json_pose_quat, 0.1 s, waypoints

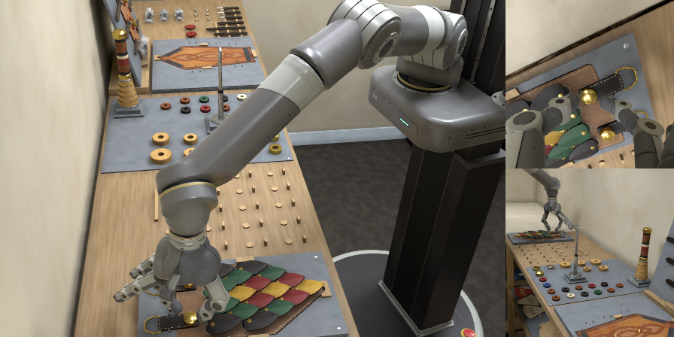R 721 285 55, 3 -3 -100, 77 -64 4, 29, tips 0 -27 176, 30 124 157, 0 25 178, -30 124 157. Base. Camera 864 953 861, -30 -75 -59, -93 36 2
{"arm": {"position": [0.721, 0.285, 0.055], "rotation": [0.019, 0.905, 0.425, 0.008], "gripper": 0.029, "thumb": [0.000, -0.027, 0.176], "index": [0.030, 0.124, 0.157], "middle": [0.000, 0.025, 0.178], "ring": [-0.030, 0.124, 0.157]}, "base": [0.000, 0.000, 0.000]}

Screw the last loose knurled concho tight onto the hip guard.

{"arm": {"position": [0.719, 0.274, 0.061], "rotation": [0.017, 0.787, 0.616, 0.012], "gripper": 0.000, "thumb": [0.000, -0.014, 0.172], "index": [0.030, 0.121, 0.160], "middle": [0.000, 0.007, 0.172], "ring": [-0.030, 0.121, 0.160]}}
